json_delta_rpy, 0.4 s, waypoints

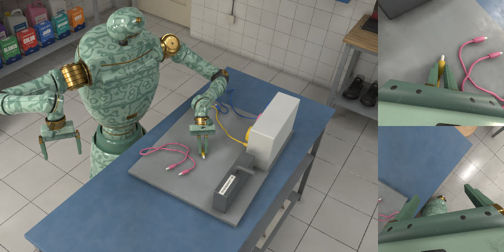R 418 -429 986, 19 -6 -98, -34 -94 -1, 110. L 543 147 788, 53 -30 -79, -48 -88 2, 14. Base. Camera 1523 -708 2057, -59 47 -65, 59 81 4

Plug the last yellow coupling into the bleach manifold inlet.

{"right": {"position": {"x": 0.0, "y": 0.1, "z": 0.2}}, "left": {"position": {"x": 21.5, "y": -21.6, "z": 53.9}, "rotation": {"roll": -2.3, "pitch": 1.5, "yaw": 8.2}, "grip": 0.00}}
